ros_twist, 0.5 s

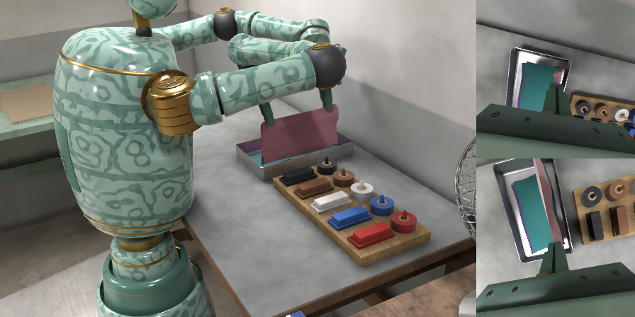R 398 -38 158, 26 -4 -97, -1 -100 4, 2. L 587 -38 156, 17 -4 -98, -1 -100 4, 2. Base. Camera -170 -1169 689, 34 82 -45, 91 -42 -8

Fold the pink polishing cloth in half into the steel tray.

right_twist: {linear: {x: 0.000, y: -0.041, z: 0.023}, angular: {x: 0.08, y: 0.00, z: 0.00}}
right_gripper: {position: 0.002}
left_twist: {linear: {x: 0.001, y: -0.041, z: 0.022}, angular: {x: 0.06, y: -0.01, z: 0.00}}
left_gripper: {position: 0.002}
cmd_vel: {linear: {x: 0.000, y: 0.000}, angular: {z: 0.000}}
